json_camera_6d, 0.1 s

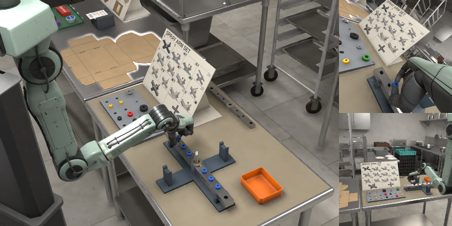R 41 104 1789, 9 74 67, 55 -60 59, 5, tips 22 39 128, 24 72 130, 8 54 76, -13 52 68. Base. Camera 1265, -4 -78 -62
{"arm": {"position": [0.041, 0.104, 1.789], "rotation": [-0.834, -0.314, 0.454, 0.546, -0.596, 0.589], "gripper": 0.005, "thumb": [0.022, 0.039, 0.128], "index": [0.024, 0.072, 0.130], "middle": [0.008, 0.054, 0.076], "ring": [-0.013, 0.052, 0.068]}, "base": [0.000, 0.000, 0.000]}

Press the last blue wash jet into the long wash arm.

{"arm": {"position": [0.039, 0.104, 1.798], "rotation": [-0.834, -0.314, 0.454, 0.546, -0.596, 0.589], "gripper": 0.000, "thumb": [0.024, 0.051, 0.122], "index": [0.026, 0.060, 0.124], "middle": [0.008, 0.054, 0.076], "ring": [-0.013, 0.051, 0.068]}, "base": [0.000, 0.000, 0.000]}
